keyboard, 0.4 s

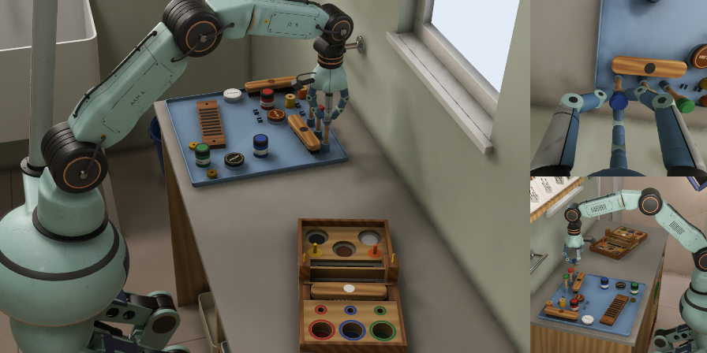R 153 1078 1632, 0 100 1, 5 -1 100, 19, tips 0 -18 146, 15 9 146, -15 9 146. Base. Camera 1189, 0 61 79, 100 0 0

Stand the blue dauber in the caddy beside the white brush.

> d1 r41 s39 e3 x15
